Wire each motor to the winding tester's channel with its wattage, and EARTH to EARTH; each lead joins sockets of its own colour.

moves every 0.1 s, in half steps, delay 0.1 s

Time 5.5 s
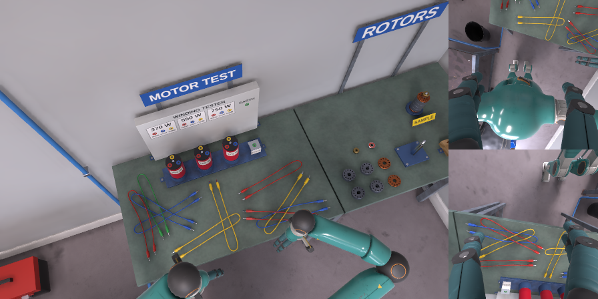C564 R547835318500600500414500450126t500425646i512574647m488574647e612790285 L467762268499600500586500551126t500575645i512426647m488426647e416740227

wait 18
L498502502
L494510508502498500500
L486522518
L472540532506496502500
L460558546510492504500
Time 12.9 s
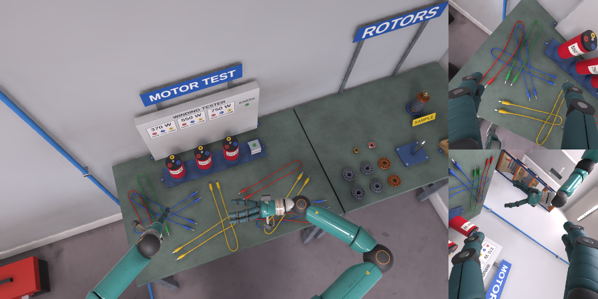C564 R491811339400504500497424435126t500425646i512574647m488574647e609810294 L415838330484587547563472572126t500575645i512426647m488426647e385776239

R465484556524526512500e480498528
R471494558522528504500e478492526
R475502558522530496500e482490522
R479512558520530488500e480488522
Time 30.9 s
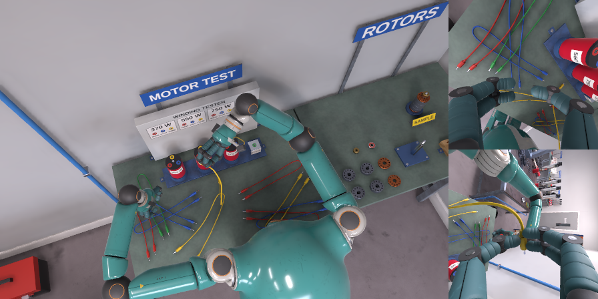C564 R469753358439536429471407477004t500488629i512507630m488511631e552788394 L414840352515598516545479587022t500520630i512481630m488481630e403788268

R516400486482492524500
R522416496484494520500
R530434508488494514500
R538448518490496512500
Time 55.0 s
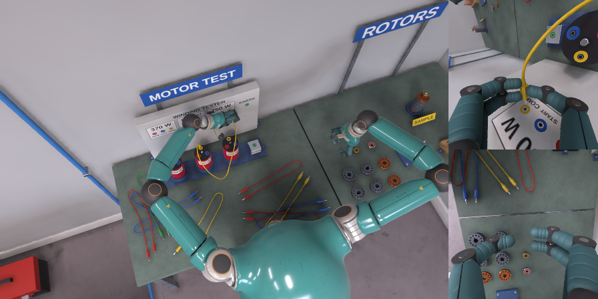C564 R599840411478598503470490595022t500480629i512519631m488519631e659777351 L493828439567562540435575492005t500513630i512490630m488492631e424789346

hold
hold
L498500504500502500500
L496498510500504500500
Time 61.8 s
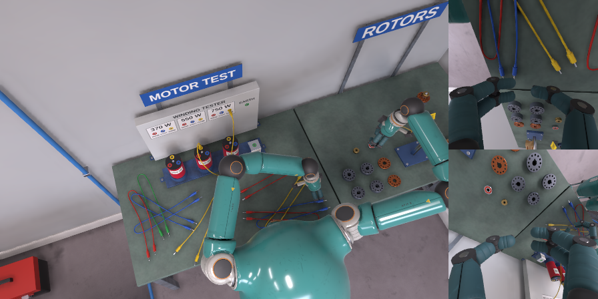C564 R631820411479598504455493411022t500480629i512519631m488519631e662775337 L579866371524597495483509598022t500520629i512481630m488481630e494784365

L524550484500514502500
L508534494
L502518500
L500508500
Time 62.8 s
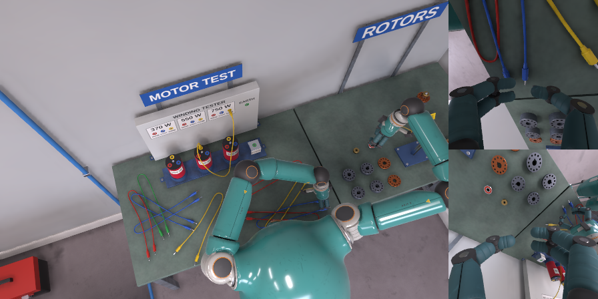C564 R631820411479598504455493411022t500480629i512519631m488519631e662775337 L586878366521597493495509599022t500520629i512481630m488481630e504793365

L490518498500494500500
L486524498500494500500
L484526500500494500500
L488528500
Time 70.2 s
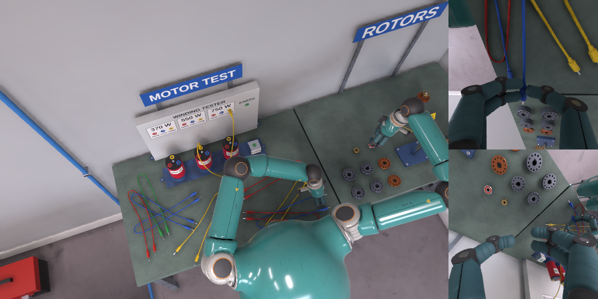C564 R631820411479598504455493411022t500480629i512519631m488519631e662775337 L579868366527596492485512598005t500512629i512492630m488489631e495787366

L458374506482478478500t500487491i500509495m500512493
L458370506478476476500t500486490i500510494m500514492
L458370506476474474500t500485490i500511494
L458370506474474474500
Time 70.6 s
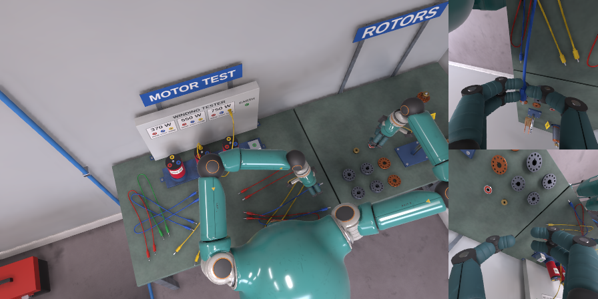C564 R631820411479598504455493411022t500480629i512519631m488519631e662775337 L571839367545588486472529592004t500512630i512492630m488489631e473778364

L458370506472474474500
L458370506470474472500
L460372504466476472500
L460372506464478472500
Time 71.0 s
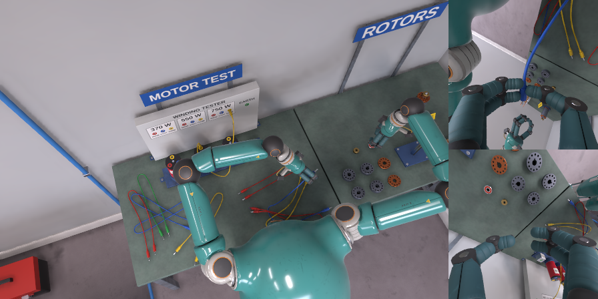C564 R631820411479598504455493411022t500480629i512519631m488519631e662775337 L561807368568570480463557573004t500512630i512492630m488489631e450775358

L460372506464480474500
L458372506464480474500
L458370504462482474500
L460372504462486474500
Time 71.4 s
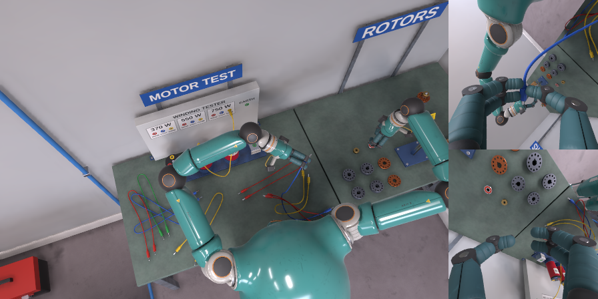C564 R631820411479598504455493411022t500480629i512519631m488519631e662775337 L553782369582552476466578552004t500512630i512492630m488489631e442775354

L462372506462488476500
L460372506464490478500
L462374504466492478500
L466384506468494480500
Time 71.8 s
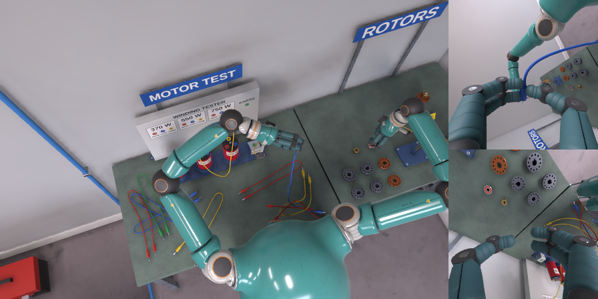C564 R631820411479598504455493411022t500480629i512519631m488519631e662775337 L545753370592529473478594526004t500512630i512492630m488489631e437773350

L472400514474496484500
L480418522480498488500
L490438534482498490500
L498452546486498492500
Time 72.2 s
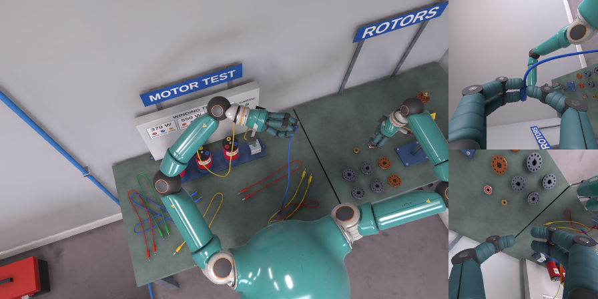C564 R631820411479598504455493411022t500480629i512519631m488519631e662775337 L540732373595514471488599507004t500512630i512492630m488489631e439769349

L505470560492500494500t500487492i500508496m500512494
L511484568t500488493i500507496m500511495
L517496568
L517504560
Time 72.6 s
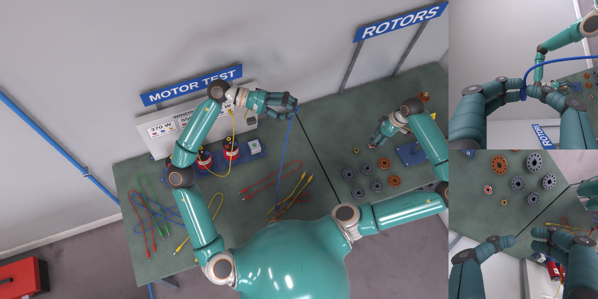C564 R631820411479598504455493411022t500480629i512519631m488519631e662775337 L541726386595509471491600502004t500512630i512492630m488490631e450767353

R500500500 L514506546
L508506532
L504504516
hold
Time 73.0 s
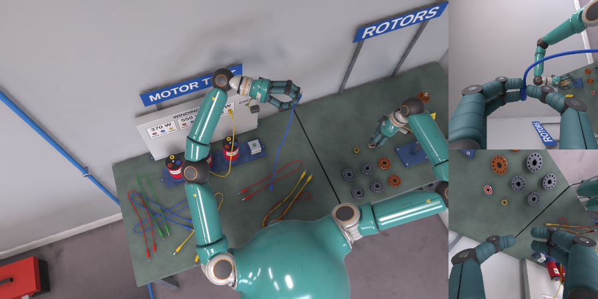C564 R631820411479598504455493411022t500480629i512519631m488519631e662775337 L543727395595509471491600503004t500512630i512492630m488490631e462766357

hold
hold
hold
hold
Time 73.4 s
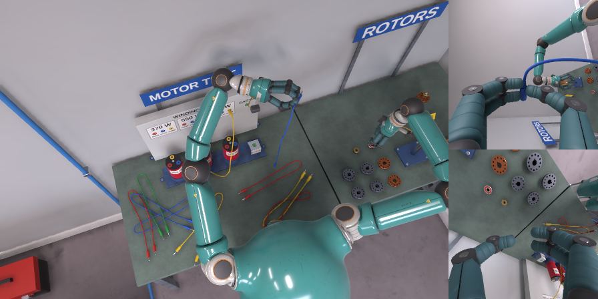C564 R631820411479598504455493411022t500480629i512519631m488519631e662775337 L544727395595509471491600503004t500512630i512492630m488490632e462766357

hold
hold
hold
hold
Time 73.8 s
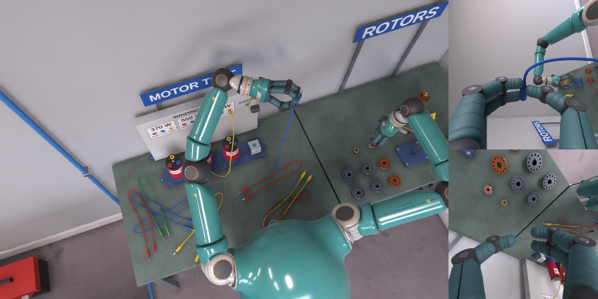C564 R631820411479598504455493411022t500480629i512519631m488519631e662775337 L544727395595509471491600503004t500512630i512492630m488490632e462766357

hold
hold
L500510500
L500520500
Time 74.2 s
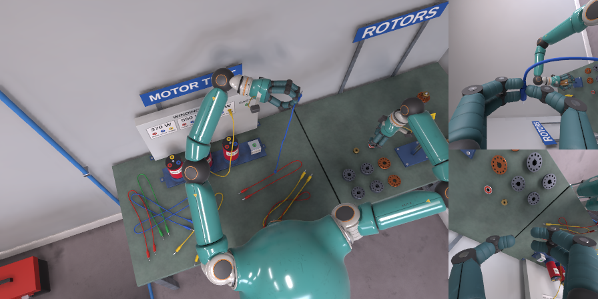C564 R631820411479598504455493411022t500480629i512519631m488519631e662775337 L544727395595509471492600503004t500512630i512492630m488490632e462766357

L500532502
L500540500
L500544500
L500544500
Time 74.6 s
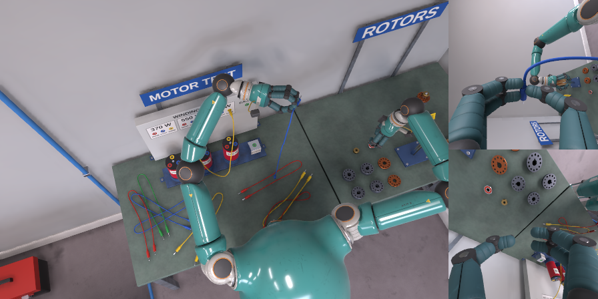C564 R631820411479598504455493411022t500480629i512519631m488519631e662775337 L544735395595509471492600502004t500512630i512492630m488490632e457770358

L500544500
L498544500
L498542502
L494544504
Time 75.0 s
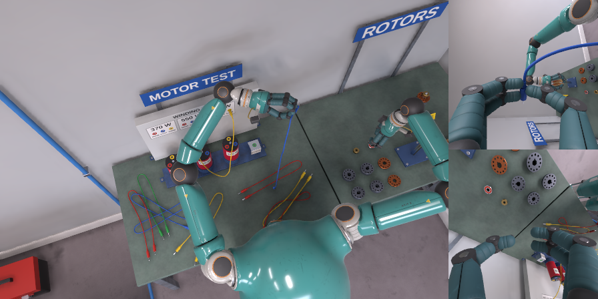C564 R631820411479598504455493411022t500480629i512519631m488519631e662775337 L543744395595509471492600502004t500512630i512492630m488490632e451777359

L488552506500500502500
L478558512
L464566520502494506500
L450576527502490512500
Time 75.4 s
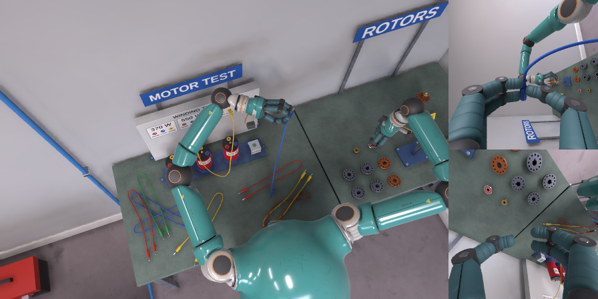C564 R631820411479598504455493411022t500480629i512519631m488519631e662775337 L539758398596511473490599503004t500512630i512492630m488490632e444785359

L438580529502484518500
L432584531504478524500
L432584533506474528500t500487491i500508495m500512493
L432586533506472530500t500488492i500508496m500511494
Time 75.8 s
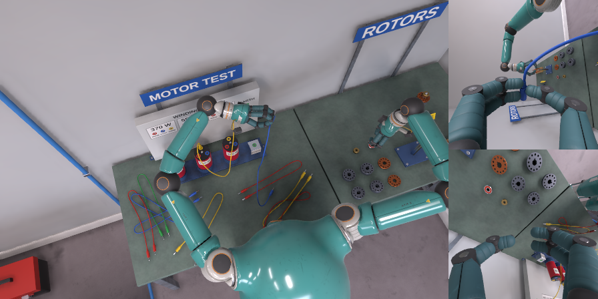C564 R630820411479598504455493411022t500480629i512519631m488519631e662775337 L526774405596524486476597503004t500512630i512492630m488490632e435788354

L432586533506472532500i500508495m500512493
L432586533506470532500
L434584533506468530500e462486460
L434584533506468530500t500486491i500510495m500513493e468484462
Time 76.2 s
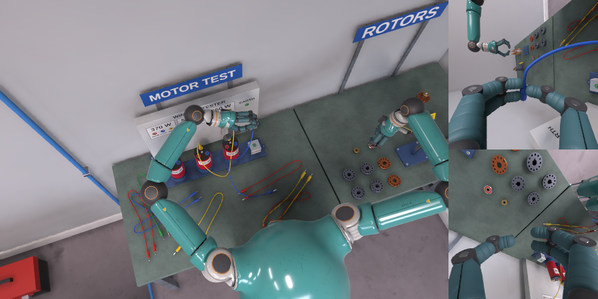C564 R631820411479598504455493411022t500480629i512519631m488519631e662775337 L511794413589546508454589499004t500512630i512492630m488490631e424787346

L434584533506470530500t500487491i500508495m500512493
L436586535506470528500t500486491i500510495m500513493
L436582539506470526500t500484490i500511494m500514492
L438582543506474524500t500486490i500510494m500513492
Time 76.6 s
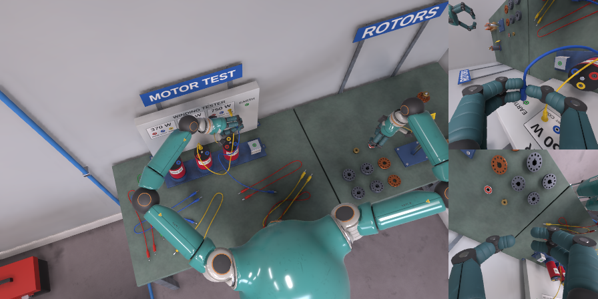C564 R631820411479598504455493411022t500480629i512519631m488519631e662776337 L496813421573562529438578490004t500512630i512492630m488490632e418785339

L451566552504480518500t500487491i500509495m500512493
L463550556502486512500t500488492i500508495m500512494
L480532544502492506500t500486491i500509495m500513493
L490516526t500488492i500508495m500512494
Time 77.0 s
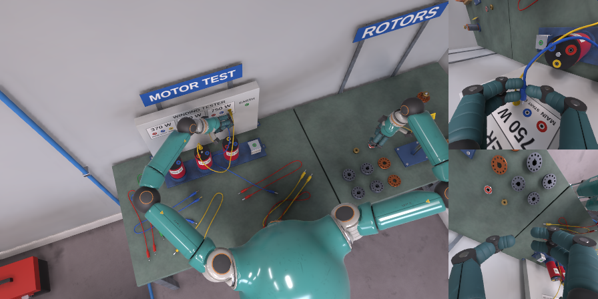C564 R631820411479598504455493411022t500480629i512519631m488519631e662776337 L486826432561569539431570483004t500512630i512492630m488490632e418787340

L494506514
L498502508
L500502506
hold
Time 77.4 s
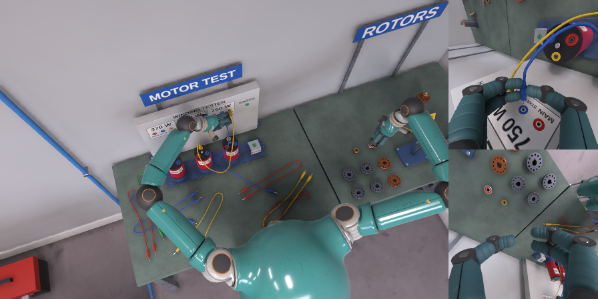C564 R630820411479598504455493411022t500480629i512519631m488519631e662776337 L485828435560569540431570483004t500512631i512492630m488490632e420789342

L500500500
hold
hold
L498500506500498500500
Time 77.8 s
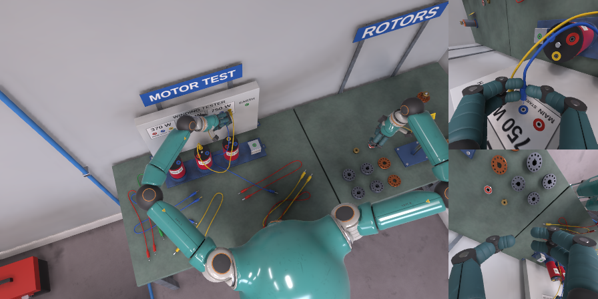C564 R631820411479598504455493411022t500480629i512519631m488519631e662776337 L485828435560569540431570483004t500512631i512492630m488490632e420789342

L496500512500496500500
L496500514498496500500
L496498514498496500500
L496498512
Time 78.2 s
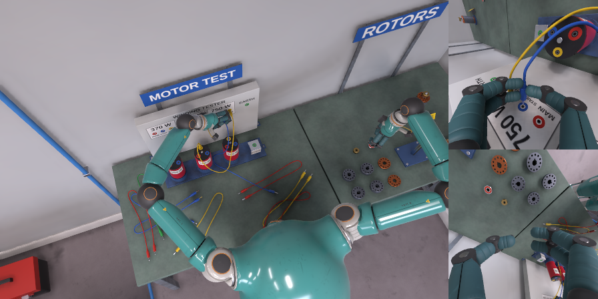C564 R631820411479598504455493411022t500480629i512519631m488519631e662776337 L484828438559569541431570481004t500512631i512492630m488490632e421789343

L494500512
L496500512
L498500512
L496500512
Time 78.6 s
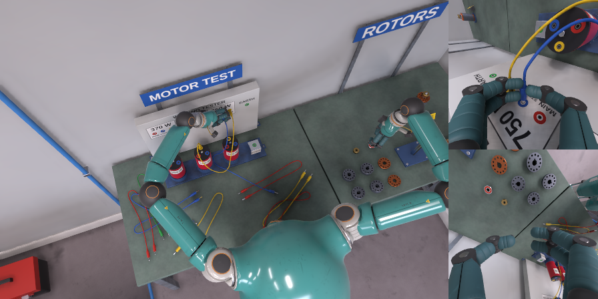C564 R631820411479598504455493411022t500480629i512519631m488519631e662776337 L483827440559569541431570480004t500512631i512492630m488490632e423789345

L494500514t500486491i500510495m500513493
Lt500485490i500511494m500514492
Lt500483488i500512493m500515491
hold
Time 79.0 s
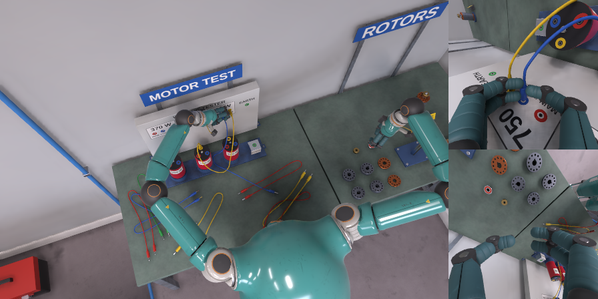C564 R631820411479598504455493411022t500480629i512519631m488519631e662776337 L483827441559569541431570480004t500512631i512492631m488490632e424790346

hold
L496500512
L494500520
L492500524
L492500520
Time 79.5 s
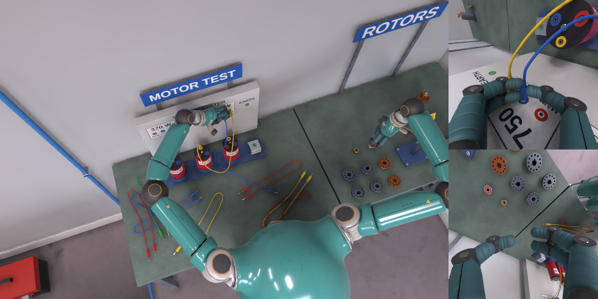C564 R631820410479598504455494411022t500480629i512519631m488519631e662776337 L482828442559569541431570480004t500512631i512493631m488490632e425790347

L492500520
hold
L492500518
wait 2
L496500510
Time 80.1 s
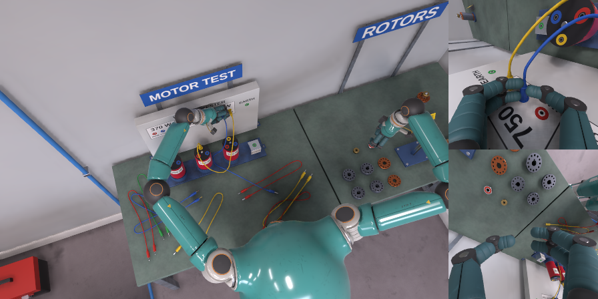C564 R631820410479598504455494411022t500480629i512519631m488519631e662776337 L482827443559570540431570480004t500512631i512493630m488490632e425791348

L498500502
L498500500
L500500498
hold
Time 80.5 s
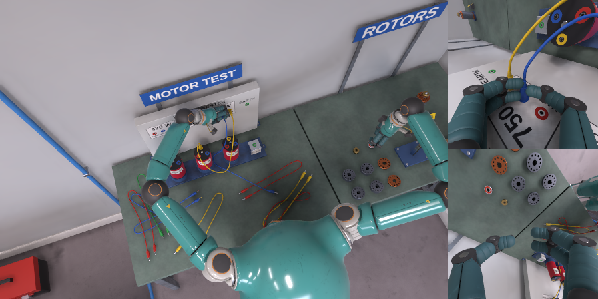C564 R630820411479598504455493411022t500480629i512519631m488519631e662776337 L482828443559569541432570480004t500512631i512493630m488490632e424790347

Lt500485490i500511494m500514492
Lt500487491i500508495m500512493
L500500498
hold
Li500509495
R498500500500502500500 Lt500486491m500513493
R488506496498508500500 L500500500t500490493i500505496m500509494
R474514490496516498500 Lt500498497i500498499m500500497
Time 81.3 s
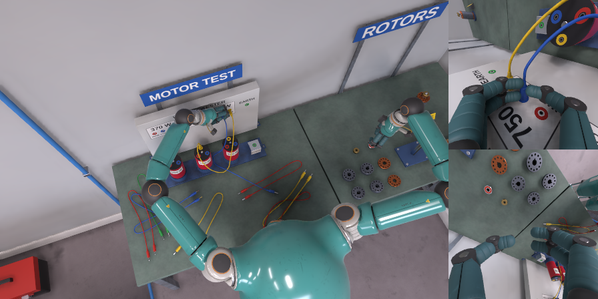C564 R630820411479598504454493411022t500480629i512519631m488519631e662776337 L482827443559569542432570480004t500512631i512492630m488490632e424790347

R452524484494532496500 L498498496t500504499i500492500m500495498
R432534477490548494500 L496492492t500502499i500495500m500497499
R418540475488562494500 L490484486t500509500i500490500m500492500
R414542475488570492500 L486480478t500506500i500494500
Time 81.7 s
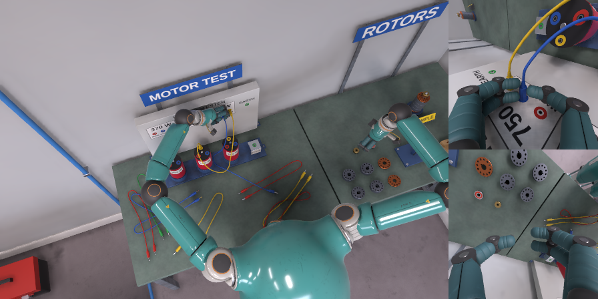C564 R621825408482598504435491425022t500480629i512519631m488519631e661774337 L482827442559569542432570480010t500514629i512487630m488487630e424790346

R414540481490574492500 L482474466
R418536489492576492500 L480470454500500502500m500498500
R422532493492574492500 L473478440498500506500
R424532497494574492500 L463492428494502508500
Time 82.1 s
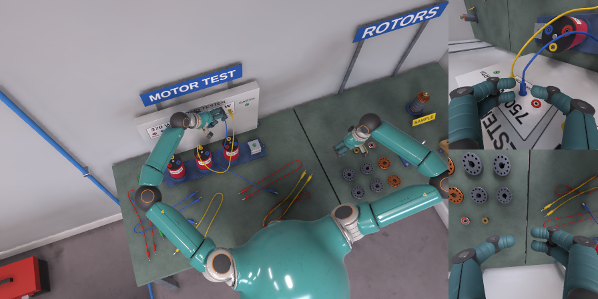C564 R602834403490599504405492469022t500480629i512519631m488519631e660776347 L478821435558569542431570480022t500520629i512481630m488481630e419786340

R422532497496574492500e477590616 L451506419492502512500
R420532497498574492500e455586618 L439518413492502516500
R416534491500576492500e437578611 L431524407490502518500
R412538483500578490500e425564603 L427526405488502520500
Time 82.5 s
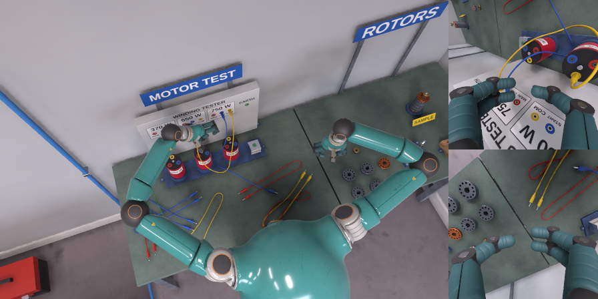C564 R585841403498600503403497523022t500480629i512519631m488519631e654794371 L468822417552576538425562478022t500520629i512481630m488481630e410783325

R412540479502578490500 L427524405488502522500
R410542475504576492500e405532579 L429524405488502522500
R412544469504576492500e405508565 L429526403488502522500
R414544465506576492500e403498555 L429526403486502522500
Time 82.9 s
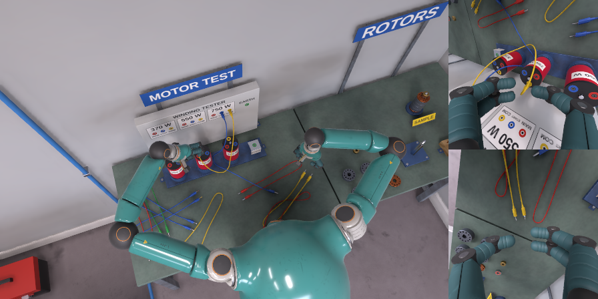C564 R566850398507600503431503572022t500480629i512519631m488519631e635805392 L451828396540586531416548474022t500520629i512481630m488481630e403782307

R418546459508574492500e398498547 L427528403486500520500
R424546451510574492500e394502539 L427526405488502520500
R429548445512574492500 L429526407488502518500
R429548443512574492500e392512525 L433522409490502518500
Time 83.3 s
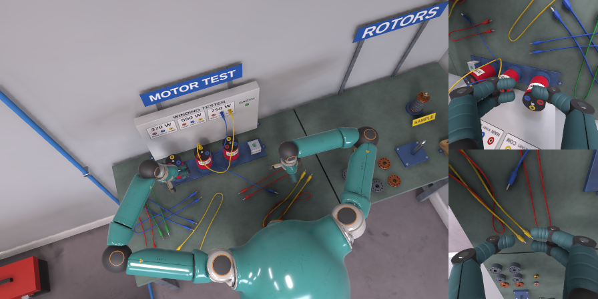C564 R548860389515599502479501598022t500480629i512519631m488519631e613805402 L435834375526594523410532471022t500520629i512481630m488481630e401784289

R438554455512566492500e404508515 L441522419490500514500
R452560472512554494500e422520505 L451520433492500510500
R468554486508536498500 L464514452
R486542494502516500500 L476508470498500504500
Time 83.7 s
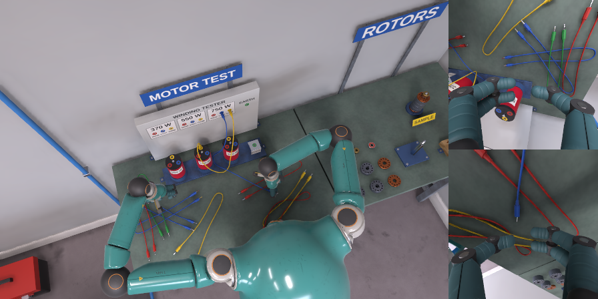C564 R535872379522597502527492596022t500480629i512519631m488519631e591809406 L422839357517597516407521470022t500520629i512481630m488481630e402786274

R496524500 L486504484
R498512500
R500504500
hold
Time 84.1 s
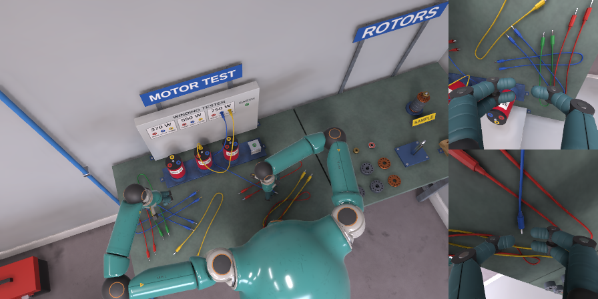C564 R533878378523597501534491594022t500480629i512519631m488519631e589813406 L418840353515598516407519470022t500520629i512481630m488481630e402787269

hold
R500500500
R496506500
R490514498
R484522498
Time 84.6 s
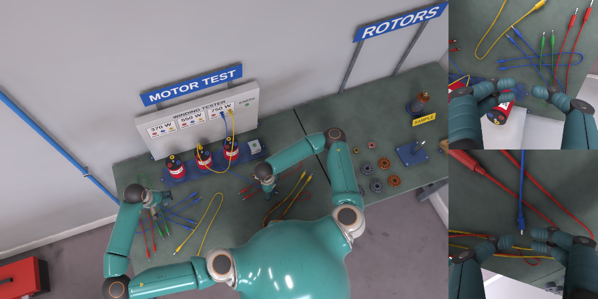C564 R533879378522597501533491594022t500480629i512519631m488519631e588813406 L418840353515598515407519470022t500520629i512481630m488481630e402787269

R480526498500498500500
R486528498
R494528500
R500526500
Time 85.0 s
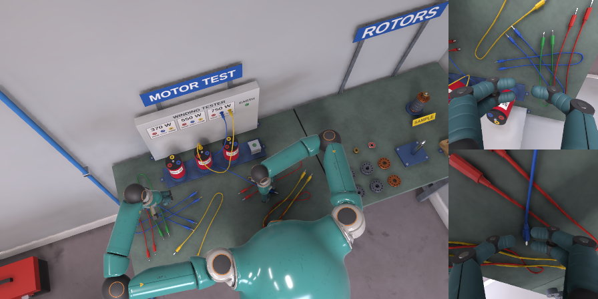C564 R529884378523597501533491594022t500480629i512519631m488519631e585817405 L418840353515598515407519470022t500520629i512481630m488481630e402787269

R506522498
R506516498
R504510498
Rt500500501
